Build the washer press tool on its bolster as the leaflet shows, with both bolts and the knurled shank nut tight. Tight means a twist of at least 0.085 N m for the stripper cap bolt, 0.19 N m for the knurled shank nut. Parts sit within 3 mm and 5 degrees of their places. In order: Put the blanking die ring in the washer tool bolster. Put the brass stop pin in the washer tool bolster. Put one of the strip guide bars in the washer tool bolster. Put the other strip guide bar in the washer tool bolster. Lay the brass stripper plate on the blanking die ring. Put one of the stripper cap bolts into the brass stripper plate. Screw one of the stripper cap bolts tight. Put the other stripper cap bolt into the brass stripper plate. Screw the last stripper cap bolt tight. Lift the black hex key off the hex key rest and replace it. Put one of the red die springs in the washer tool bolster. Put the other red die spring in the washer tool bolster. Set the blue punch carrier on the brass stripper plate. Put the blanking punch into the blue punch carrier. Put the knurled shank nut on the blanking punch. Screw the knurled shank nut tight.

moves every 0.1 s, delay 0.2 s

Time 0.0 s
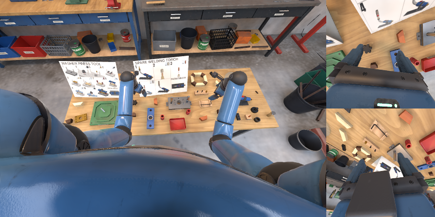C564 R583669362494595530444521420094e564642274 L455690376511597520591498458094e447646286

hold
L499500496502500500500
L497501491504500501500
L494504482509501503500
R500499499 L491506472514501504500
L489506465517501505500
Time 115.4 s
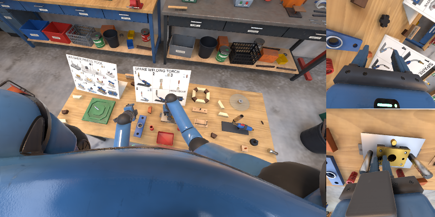C564 R511716343500600500595500531014e540643271 L445698346499577564481437575065e447646229

R503500503501442500500
R502500503500442499500
R501499503500442499500
R500499503500442500500
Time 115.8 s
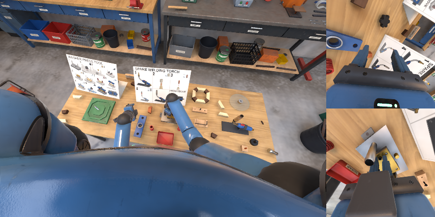C564 R512716344500600500546500589014e541643271 L445698346499577564481437575065e447646229

R499500504500442500500
R498500504500442500500
R498499503500442500500
R498500501500442500500
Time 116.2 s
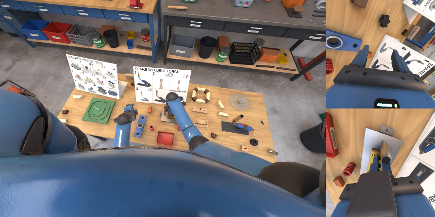C564 R512717346500600500459500591014e540643273 L445698346499577564481437575065e447646229

R497500501500442500500
R496499501501446500500
R497499501501467500500
R499500500500489500500
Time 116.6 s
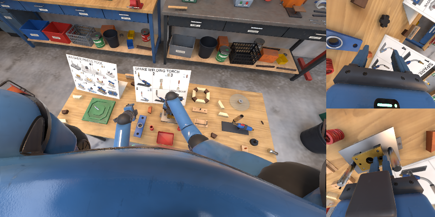C564 R511717347500600500403500526014e539642274 L445698346499577564481437575065e447646229

hold
hold
R501500500500501500486
hold
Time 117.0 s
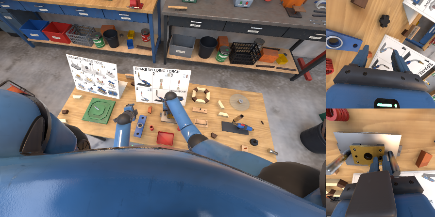C564 R510716347500600500400500496014e539642274 L445698346499577564481437575065e447646229

R500500500500501500500
R501499500500505500500
R502499499500525500500
R503500499500546500500
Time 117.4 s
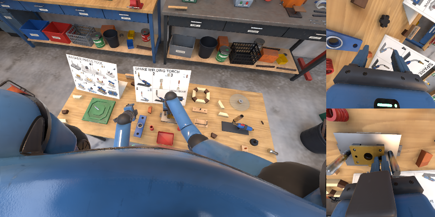C564 R510716347500600500400500497009e539642274 L445698346499577564481437575065e447646229

R504500498500555500500
R503500498500557500500
R503500497500558500500
R502500497500558500500
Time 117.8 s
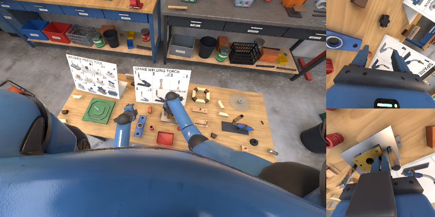C564 R511717346500600500422500562009e540642273 L445698346499577564481437575065e447646229

R501500496499558500500
R500500496499558500500
R499500497500558500500
R499500497500558500500
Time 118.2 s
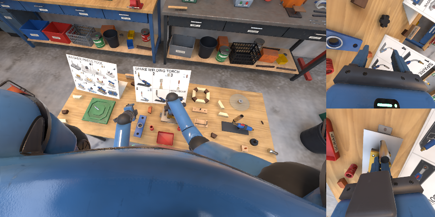C564 R512717345500600500499500600009e540643271 L445698346499577564481437575065e447646229

R498500498500558500500
R497500498500558500500
R497500499500558501500
R497500500500558501500
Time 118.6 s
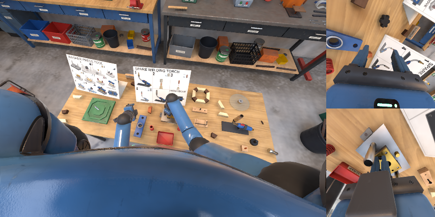C564 R511717344500600500578500563009e540644271 L445698346499577564481437575065e447646229

R497500501500558500500
R497500502500554500500
R498500502500533500500
R500499501501511500500
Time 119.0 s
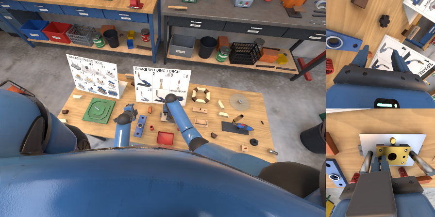C564 R510717343500600500598500480009e540643271 L445698346499577564481437575065e447646229

hold
R501499501500500500500
hold
hold
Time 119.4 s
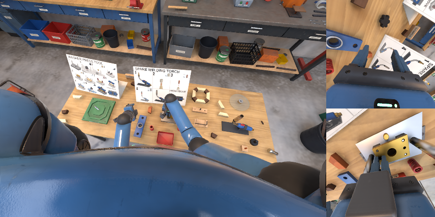C564 R509717343500600500592500461009e540643270 L445698346499577564481437575065e447646229

R501499501501499500514
R501499501501499500505
R501499501500498499500
R501500500500494499500
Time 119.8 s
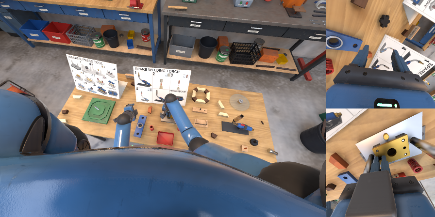C564 R509717343499600500592501461014e540643270 L445698346499577564481437575065e447646229

R499500501500475500500
R501500500500454500500
R502500500500444500500
R501500500500441500500
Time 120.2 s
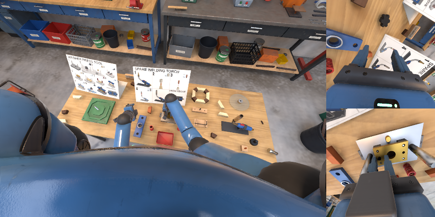C564 R510716343500600500600500497022e540643270 L445698346499577564481437575065e447646229

R503500501500442500500
R504500501500442500500
R503500502500442500500
R502500504500442500500
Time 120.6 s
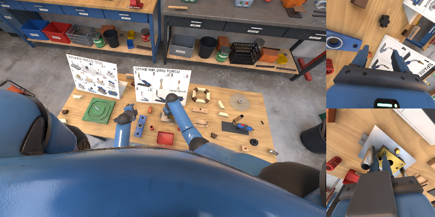C564 R512717344500600500564500576014e541643271 L445698346499577564481437575065e447646229

R501500504501442500500
R500499503501442500500
R499499503500442499500
R498499503500442499500
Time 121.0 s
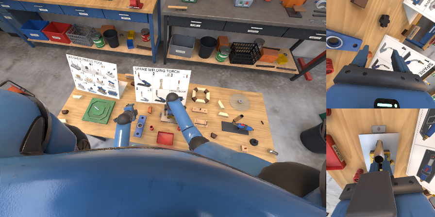C564 R512717345500600500481500598014e540643272 L445698346499577564481437575065e447646229

R497500503500442500500
R497500502500442500500
R497500501500442500500
R497500501500446500500
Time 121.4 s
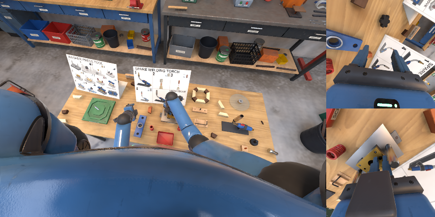C564 R511717347500600500417500556014e540642274 L445698346499577564481437575065e447646229

R498499501500467501500
R499499500500489501500
R500500500500498500500
hold
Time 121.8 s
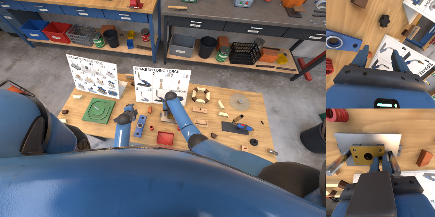C564 R510716347500600500400500496014e539642274 L445698346499577564481437575065e447646229

R500499500501501500486
hold
R500500500500501500500
hold
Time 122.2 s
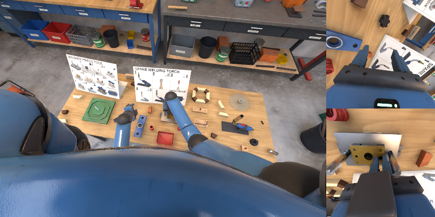C564 R510716347500600500400500496014e539642274 L445698346499577564481437575065e447646229

R501500500500505500500
R502500500500525500500
R503500499500545500500
R504500498500555500500
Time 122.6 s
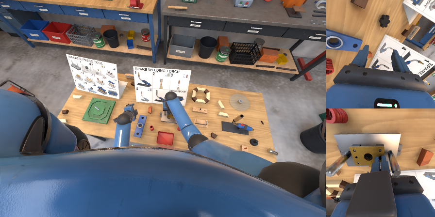C564 R510716347500600500400500505008e539642274 L445698346499577564481437575065e447646229

R504500498500558500500
R503500497500558500500
R502500497500558500500
R501500497499558500500
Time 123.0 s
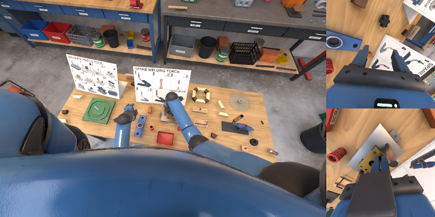C564 R512716346500600501447500585008e540643273 L445698346499577564481437575065e447646229

R500500497500558501500
R499500497500558500500
R499500497500558500500
R498500498500558500500
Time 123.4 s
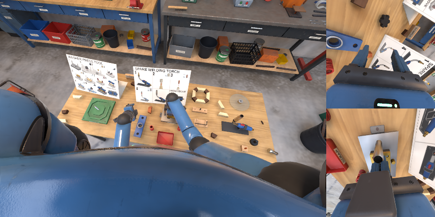C564 R512717345500600500522500598008e540643271 L445698346499577564481437575065e447646229

R497500498500558500500
R497500499500558500500
R497500500500558501500
R497500501500558500500
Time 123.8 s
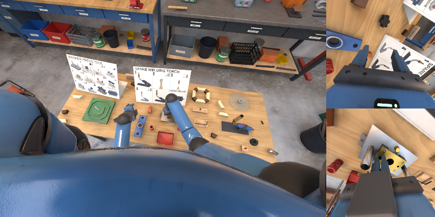C564 R511717343500600500594500534008e540644271 L445698346499577564481437575065e447646229

R497500501500554500500
R498500502501533500500
R500500501501511500500
hold
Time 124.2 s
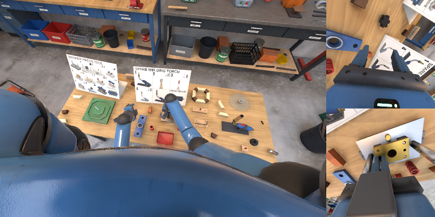C564 R510717343500600500594500465008e540643271 L445698346499577564481437575065e448646229

hold
R501500501500499500514
R501500501500499500506
R501500501500498500500
R501500501500494500500
R502500501501475500500
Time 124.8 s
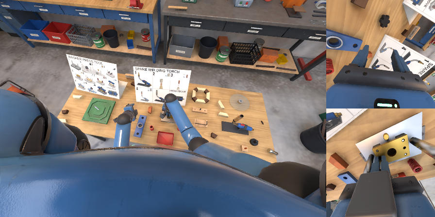C564 R509717343500600500592500462009e540643271 L445698346499577564481437575065e447646229

R501500500501454500500
R503501499500444499500
R503500501500442499500
R503500502500442500500
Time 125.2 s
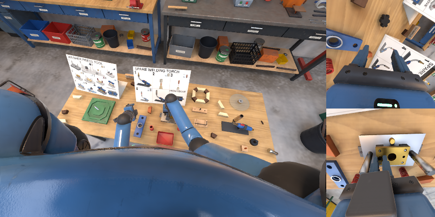C564 R510717343500600500600500509014e540644270 L445698346499577564481437575065e447646229

R503500502500442500500
R503500502500443500500
R502499503500442500500
R501499503500442499500
